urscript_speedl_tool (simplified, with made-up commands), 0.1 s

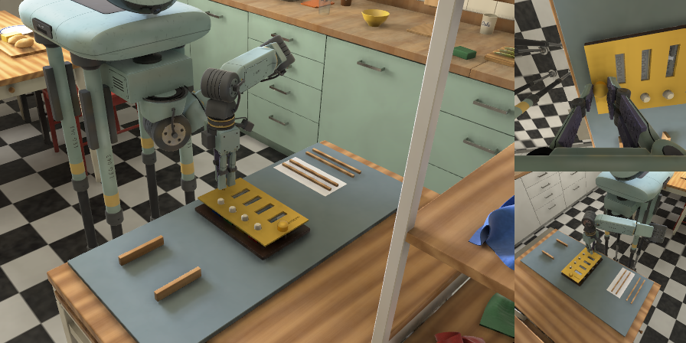R -75 679 1069, 0 100 0, 55 0 -84, 23. Base. Camera 770, 1 53 85, 100 -1 0

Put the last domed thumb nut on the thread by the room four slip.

speedl(in_tool([0.000, 0.000, 0.013, 0.00, 0.00, 0.00]), a=5)
rq_move(226)
set_base([0.000, 0.000, 0.00])
